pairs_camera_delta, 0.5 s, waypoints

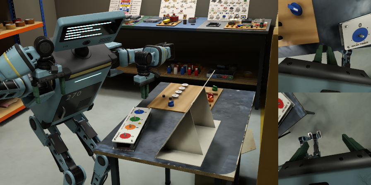R -361 13 1380, 3 93 37, -67 29 -68, 109. L 31 16 1815, 4 93 38, -70 30 -65, 15. Base. Camera 776, -4 -93 -37

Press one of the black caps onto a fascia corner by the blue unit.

R: position x=+0 y=+0 z=+0 | L: position x=-53 y=+24 z=-64 rotation rx=-0.3 ry=-0.1 rz=+0.2 grip=-14 | base forward=+0 left=+0 turn_left=+0.0
